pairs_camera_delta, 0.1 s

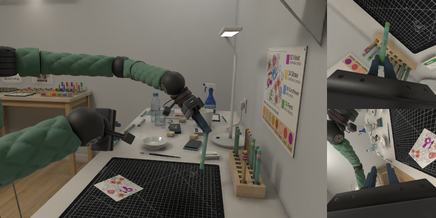R -145 68 778, 16 14 98, -6 99 -13, 28. L 152 75 895, 56 81 -17, -4 24 97, 15. Base. Camera 457, 0 -97 -22

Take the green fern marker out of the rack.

R: position x=-2 y=+1 z=+7 rotation rx=+0.6 ry=-0.4 rz=+0.1 | L: position x=-39 y=+5 z=+11 rotation rx=-12.6 ry=-6.6 rz=+8.3 grip=-15 | base forward=+0 left=+0 turn_left=+0.0
